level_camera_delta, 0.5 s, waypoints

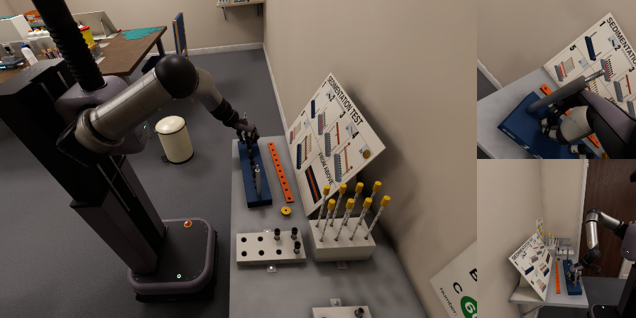R -17 573 726, 0 100 0, 100 0 1, 21, tips 12 22 104, 20 56 105, 5 56 105, -8 34 51. Base. Camera 1437, -6 67 74, 100 9 0

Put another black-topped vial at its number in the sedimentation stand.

R505478487499500500501t500500500i500500500m501500500r500499504 B500500500
